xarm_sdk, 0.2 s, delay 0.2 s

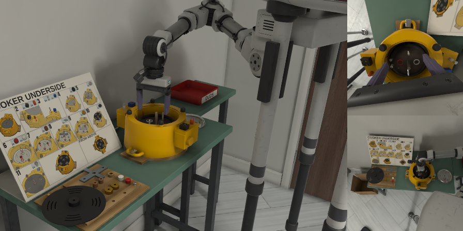R 500 281 928, 0 1 -100, 88 47 0, 91. Base. Camera -462 1044 1447, 68 -61 -41, -65 -76 4
arm.set_servo_cartesian([500.1, 281.4, 928.2, -179.9, -0.4, 118.2])
arm.set_gripper_position(707)
base.move(0.0, 0.0, 0.0)

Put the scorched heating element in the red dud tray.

arm.set_servo_cartesian([522.2, 249.7, 914.3, -180.0, 0.2, 105.5])
arm.set_gripper_position(703)
base.move(-0.1, -0.1, 0.0)
